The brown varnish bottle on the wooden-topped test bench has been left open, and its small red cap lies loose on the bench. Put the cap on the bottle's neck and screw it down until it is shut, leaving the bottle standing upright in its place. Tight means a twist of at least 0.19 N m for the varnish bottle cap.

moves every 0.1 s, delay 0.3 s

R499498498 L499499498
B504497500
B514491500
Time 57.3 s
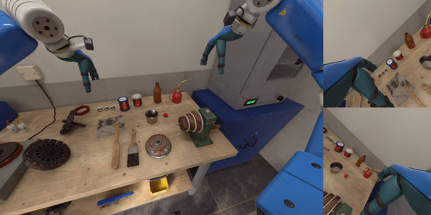C537 R551531360500600500476500597096t515488623i521606624m504606625e612530298 L431544351500600500524500403096t515512623i521394624m504394625e384533274

B527481499
R503503506 L503501505 B539473499
B546468499
B547468499
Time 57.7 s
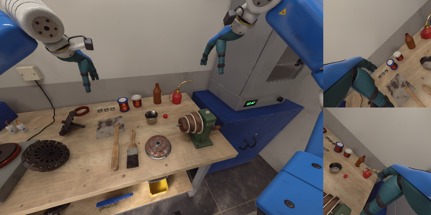C537 R551529361501600501476500597096t515488623i521606624m504606625e614531301 L431543351501600501524501403096t515512623i521394624m504394625e386533277

R505500500 B544470499
L500496495 B536476499
B523485500
hold
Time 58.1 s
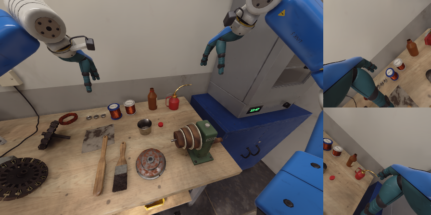C538 R551532361500600499476501597096t515488623i521606624m504606625e612530297 L432544351500600499524499403096t515512623i521394624m504394625e384533273

hold
hold
hold
hold
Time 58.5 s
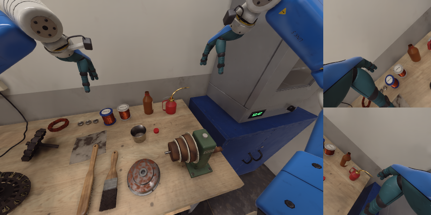C538 R550531360500600499476501597096t515488623i521606624m504606625e610530297 L430544350500600499524499403096t515512623i521394624m504394625e382533272

hold
hold
hold
hold
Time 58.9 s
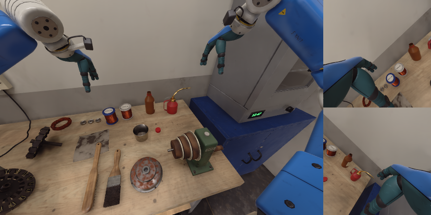C537 R551531360500600500476500597096t515488623i521606624m504606625e613530298 L432544351500600500524500403096t515512623i521394624m504394625e385533274

hold
hold
R490507499500501500500t500506501i500494501m500493500 L503505504502499497500t500496501i500505501m500505500
R481516498500503500500t500512501i500488501m500488500 L508511510503497493500
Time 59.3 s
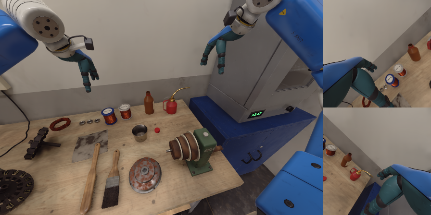C537 R551531360500600500476500597096t515488623i521606624m504606625e612530298 L431543351500600500524500403096t515512623i521394624m504394625e384533275

R470527497500504500500i500486501m500488500 L513518516505495489500i500506501m500505500
R462532497500505500500t500513500i500488500m500488500 L515522521507494487500t500497501i500501500m500501500
R457537497500506500500t500512500i500489500m500488500 L518526523508494485500t500489502i500506501m500502500
R457537497500506500500t500505500i500498500m500498500 L518526523508494485500t500497500i500501500m500503500
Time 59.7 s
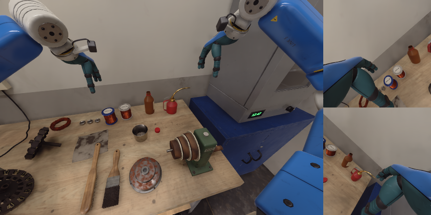C537 R545536360500600500479500598082t515498624i521594626m504596625e611532301 L434547355507600503527501404094t515508624i521400625m504398625e384536276

R458537497500506500500t501516500i500491500m500495500 L518526522508493485500t500491501i500506501m500504500
R458537496500506500500t500505500i500498500m500498500 L518526522508493485500t500483501i500512501m500507500
R458537496501506500500t501517499i500489499m500493499 L519526522508493485500t500503499i500498499m500501500
R459538497501506500500t499496500i500501500m500497500 L519526522508494485500m500499500
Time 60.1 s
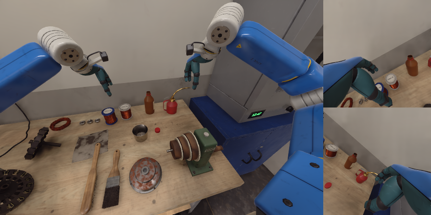C537 R529551360500600499487501599063t515509624i521586626m504588625e604537309 L443558364526595515536504407084t515502625i521403626m504401625e386546278

R460539497500506500500m500499500 L518526522508494485500m500497500
R462540497500506500500 L519527522508493485500
R465542497500506500500t500496500 L519527522508493485500i500499500
R468544497500506500500 L520527522508494485500e513530505
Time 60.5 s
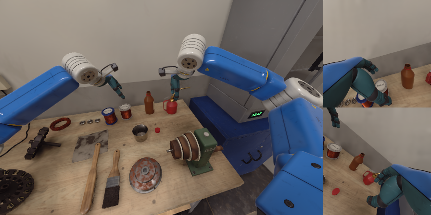C537 R513567359500600500495500600053t515514625i521581626m504583625e593543319 L451568374543586527545505411085t515503625i521402625m504403625e388558280

R471547497500506501500 L520526522508494485500
R475548498501506501500 L519526522508493485500
R481547498501505500500 L518525521507493486500
R487543498501505500500 L517522519507494488500
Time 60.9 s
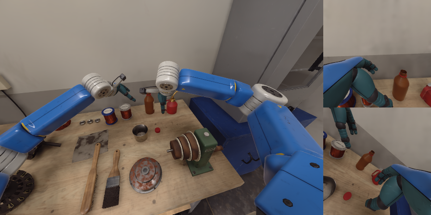C537 R500584358500600499504501600058t515511625i521583626m504583625e581551325 L459578384556573539554504416087t515504624i521401625m504402625e393570282

R492537498 L515518515506495490500
R496530498e494519499 L512514511505496492500
R499521499e499515498 L508509508503497494500
R500514499 L506506505502498496500
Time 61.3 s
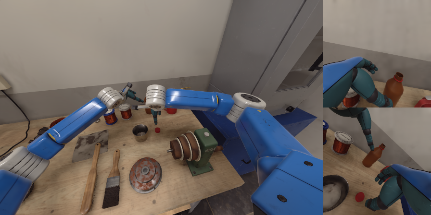C537 R494601358500600500510500599058t515511625i521583626m504583625e575560326 L466587392564559550561501421087t515504624i521401625m504402625e401581284

R501506499 L503502502
R500501499500500500500 L501500500501500499500
hold
hold
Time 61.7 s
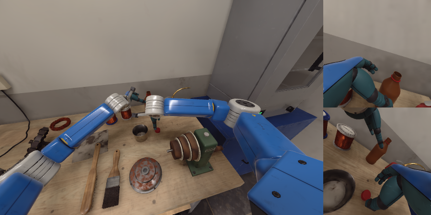C537 R493609358500600500510500599058t515511625i521583626m504583625e575564326 L468591395566553553563500422087t515504624i521401625m504402625e405586284

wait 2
R501497498 L500498498
L501497498
hold
R500498499
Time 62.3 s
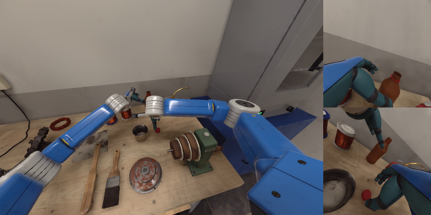C537 R493609358500600500510500599058t515511625i521583626m504583625e575564326 L468591395566553553563500422087t515504624i521401625m504402625e405586284

hold
hold
Re499495501
Re501485502
Re501476503
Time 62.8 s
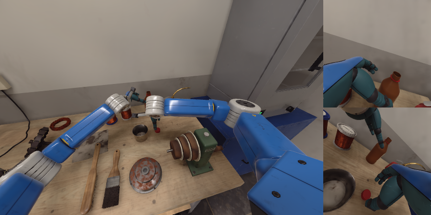C537 R494608358500600500510500599058t515511625i521583626m504583625e575564326 L469590395566553553563500422087t515504624i521401625m504402625e405586284

Re499473503
hold
hold
hold
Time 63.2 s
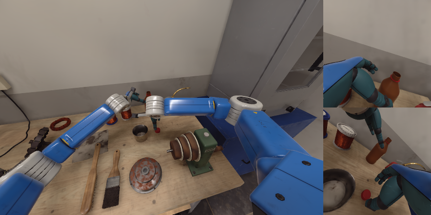C537 R494608358500600500510500599058t515511625i521583626m504583625e575557327 L469590395566553553563500422087t515504624i521401625m504402625e405586284

hold
R501511500t500505500i500495500m500495500
R501523500
R501530500t500505500m500495500
R501526500t500504500i500496500m500495500
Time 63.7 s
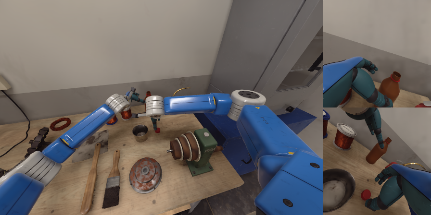C537 R494608358500600500510500599058t515511625i521583626m504583625e575556327 L469590395566553553563500422087t515504624i521401625m504402625e405586284

R501518500t500502500i500498500m500499500
R500511499t500507499i500494499m500498500
R500504499t500502500i500497500
Rt500508499i500494499m500496499
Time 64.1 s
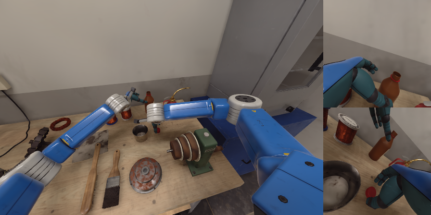C537 R494619358500600500510500599046t515516625i521577626m504577625e575561326 L469591395566553553563500422087t515504624i521401625m504402625e405586284

R500499499t500498500i500502500m500499500
hold
hold
Rt500511500i500489500m500489500
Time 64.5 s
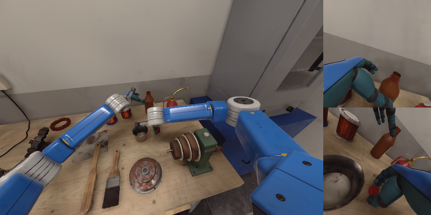C537 R494621358500600500510500599037t515522624i521572625m504575625e575562326 L469590395566553553563500422087t515504624i521401625m504402625e405586284

Rt500511500i500489500
Rt500511500i500488500m500488500
Rt500500499i500500499m500500499
Rt500507498i500498499m500499499
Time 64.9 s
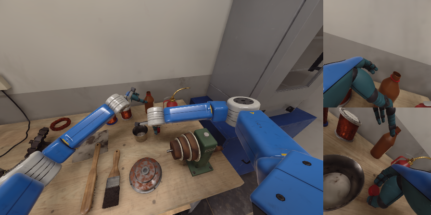C537 R494622358500600500510500599032t515523624i521570625m504570625e575562326 L469590395566553553563500422087t515504624i521401625m504402625e405586284

Rt501514496i500495498m500498498
R500492499t501515496i499492498m500496498
R500479499t501514497i499491498m500494498
R500463499m500493498
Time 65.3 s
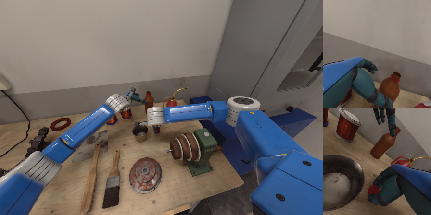C537 R494621358500600500510500599026t515526624i521566625m504568625e575562326 L469590395566553553563500422087t515504624i521401625m504402625e405586284

R500448499500498500500t500508498i500494499m500495499
R500440499499494500500t500509498
R500436499500488500500m501496499
R500437501500484500500
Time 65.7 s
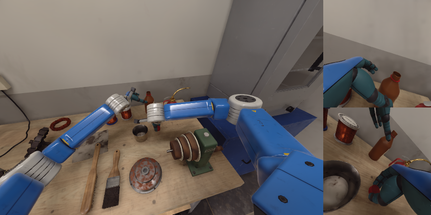C537 R494613358500600500510500599024t515527624i521566625m504567625e575556326 L469590395566553553563500422087t515504624i521401625m504402625e405586284

R499437504500482500500
R496442514500481500500
R491452527500481500500
R486468542500482500500
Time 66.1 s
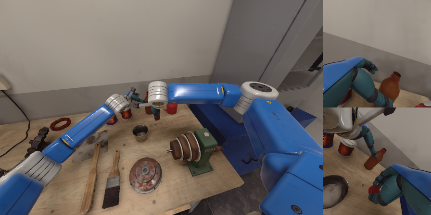C537 R494589359500600500494500600025t515527624i521566625m504567625e580543325 L469590395566553553563500422087t515504624i521401625m504402625e405586284

R482483552500482500500 L499499499
R480497556500481500500t501510497m500495498
R480503557500481500500t501512497i499493498
R482506554501482501500t501514497i499492498m500494498 L499503499
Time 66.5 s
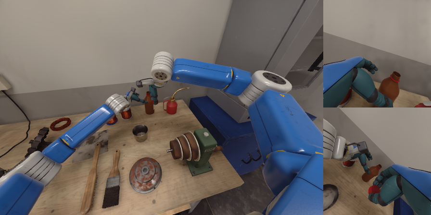C537 R490572371500600500469500595025t515527624i521566625m504567625e576538326 L468590395566553553563500422087t515504624i521401625m504402625e405586284

R484505549501484501500t501514496i499491497 L499513498
R486505540501487500500 L500519498
R489503530501491500500 L502519499
R493503517501494500500 L502511500
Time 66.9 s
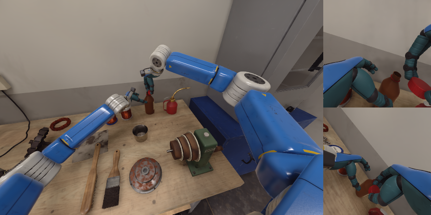C537 R483573392500600499447501585025t515527624i521565625m504567625e564541329 L468591395566553553563500422087t515504624i521401625m504402625e405587283

L502505500
R500499500t500509498i500495499m500496499
hold
hold
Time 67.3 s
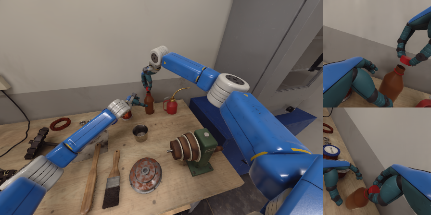C537 R479575403500600499437501578024t515527624i521565625m504567625e555542330 L469598395566553553563500422087t515504624i521401625m504402625e406590282

R500501499 L509502507e509497508
R500504499 L518505515e520496515
R500506499501500500500 L524507519e526496517
R502506499 L523507518
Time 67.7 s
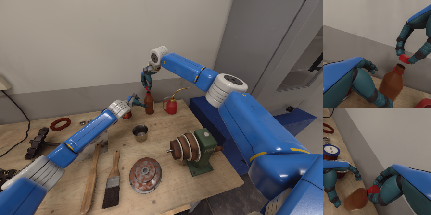C537 R479575404500600499437500578025t515527624i521566625m504567625e555543330 L469598395566553553563500422087t515504624i521401625m504402625e407590283

R501505499 L518505513
R500503498 L512502507
R499501498 L505500502
L501499500
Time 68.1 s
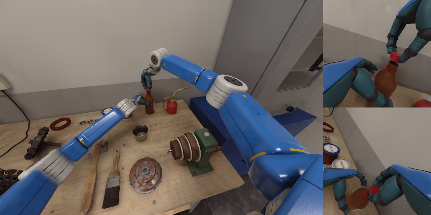C537 R479577404500600500437500578025t515527624i521566625m504567625e556544330 L477601402566553553563500422087t515504624i521401625m504402625e416588288

hold
hold
R500499498 Lt500494500i500506500m500505500
R499500497
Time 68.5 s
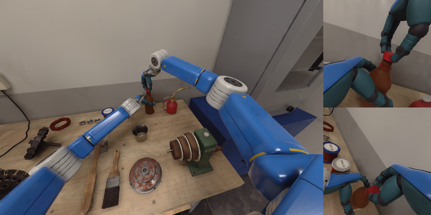C537 R479578404500600500437500578025t515527624i521566625m504567625e556544330 L480602404566553553563500422087t515504624i521401625m504402625e418588289

R499501497 Li500506500m500505500
R500502498 Lt500495500i500506500m500505500
R500502498 Lt500495500i500506500m500505500
R500503498 Lt500494500i500506500m500505500
R500503498 Lt500495500i500506500m500505500
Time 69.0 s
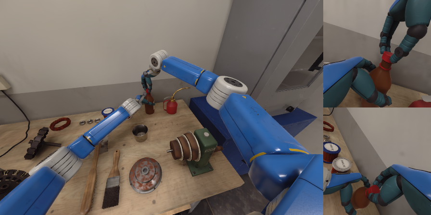C537 R479579403500600500437500578025t515527624i521566625m504567625e556545330 L480602404566553553563500422076t516499624i521408625m504407625e418588289

R500503499 Lt500495500i500506500m500505500
R500502499 Lt500495500i500500501m500505500
Lt500494500i500504500m500501500
Lt500482499i500512499m500505499
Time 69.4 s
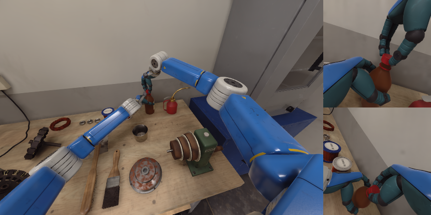C537 R479581403500600500437500578025t515527624i521566625m504567625e556545330 L480602404566553553563500422064t516493624i521415625m504413625e418588289

Lt501470495i499521497m500509498
Lt502466494i499522497m500511498
R500498498500503500500t500511497i500494498m501495498 Lt502466493i499523496m500513498
R500499498500516499500t500513497i500493498m501494498 Lt502466493
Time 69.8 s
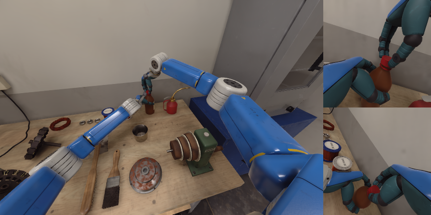C537 R479582403500600500437500578025t515527624i521565625m504567625e556546330 L480602404566553553563500422060t516491624i521416625m504414625e418588289

R500500499500530499500t500514497i500492498m501493498
R499501499500540500500
R499501499500544500500
R499501500500545500500t501515496
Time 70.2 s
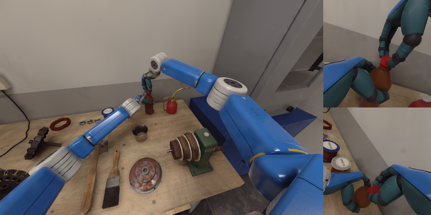C537 R479582403500600500447500585024t514527624i521565625m504567625e555544330 L480602404566553553563500422059t515490624i521417625m504415625e418588289

R500502500500546500500t502517495i499491497m500492497
R500501500500546500500t502519494i499490497m500491497
R501501500500544500500t502520494i499489497
R501501500500541499500
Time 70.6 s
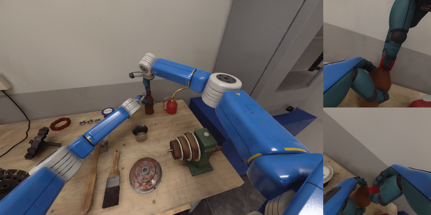C537 R479582404500600500502500600024t514527624i522564625m504567625e545540330 L480602404566553553563500422058t515490624i521417625m504415625e418588290

R501501499500534499500
R501501498500520499500
R501501498500509500500
hold
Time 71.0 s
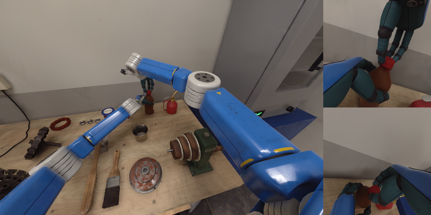C537 R479582405500600500556500583023t514528624i522564625m504567625e525540325 L480602404566553553563500422058t515490624i521417625m504415625e418588290

R503500498
hold
hold
Rt503518495i499491497
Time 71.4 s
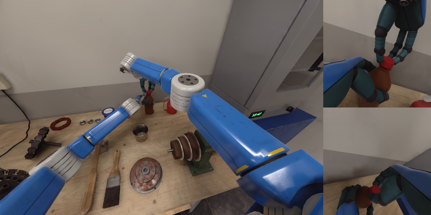C537 R479582405500600501566499575023t514528624i522564625m504567625e520540324 L480602404566553553563500422058t515490624i521417625m504415625e419588290

R501499498t501509498i499495499m500495499
R502499498500499500500t499500500i500499500m500499500
Rt499498500i500502500m500502500
R502500498500499500500t499496500i500504500m500504500
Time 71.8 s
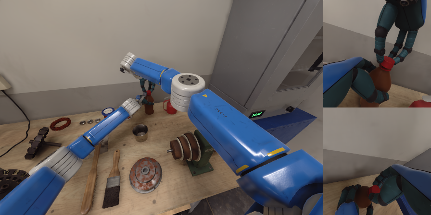C537 R479582405500600500566499575023t515527624i522564625m504567625e521540324 L480602404566553553563500422058t515490624i521417625m504415625e418588290

R502499498500495500500t500494500i500509500m500508500
R503498498500487501500t500493500i500510500
R504497498500474501500t501496500i500506500m500503500
R504497498500459500500
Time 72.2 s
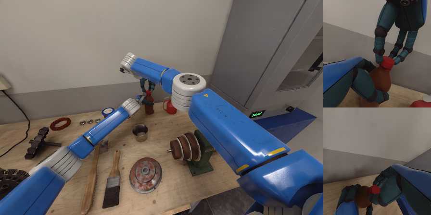C537 R479582404501600500565499576030t514524624i522567625m504570626e523540324 L480602404566553553563500422058t515490624i521417625m504415625e418588289

R503498498500450500500
R501498498500448500500
R500498499499450500500
R500498499499451500500
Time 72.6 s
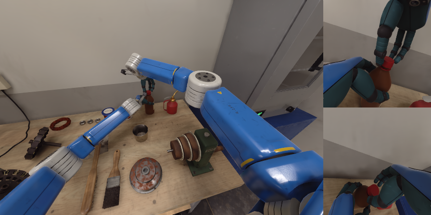C537 R480582404501600501530499595041t515519624i522575625m504575626e543539329 L480602404566553553563500422058t515490624i521417625m504415625e418588289

R500498499500455501500
R500499499500461501500
R500498499501473501500
R499498499501486500500
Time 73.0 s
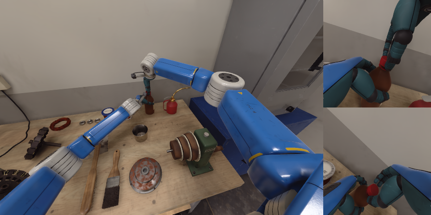C537 R480582404501600500464501593041t515519624i522575625m504574626e555542330 L480602404566553553563500422058t515490624i521417625m504415625e418588289

hold
hold
hold
hold
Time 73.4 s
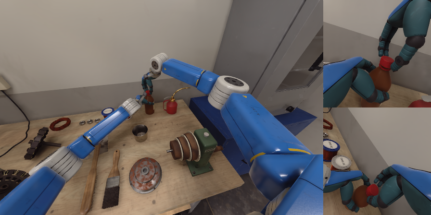C537 R480582404500600501437499577041t515519624i522575625m504574626e557544330 L480602404566553553563500422058t515490624i521417625m504415625e418588289

hold
hold
R499499498499500500500
hold
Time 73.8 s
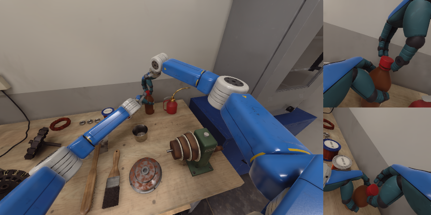C537 R480582404500600501437499577041t515519624i522575625m504574626e557544330 L480602404566553553563500422058t515490624i521417625m504415625e418588289

R499498498500500500500
hold
R500498498
R500499498t500507500i500494500m500493500
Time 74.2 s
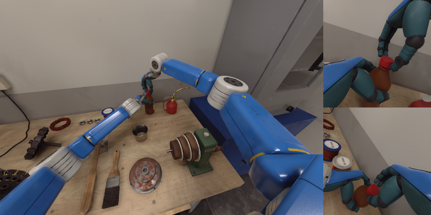C537 R480582404500600500437500578041t515519624i522575625m504574626e556544330 L480602404566553553563500422058t515490624i521417625m504415625e418588289

R500500498500501500500t500513500i500488500m500487500
R499501498500502500500t500513500i500488500m500487500
R499500498500502500500t500507500i500489500m500494499
R499500498500505500500t500505499i499498499m500499499
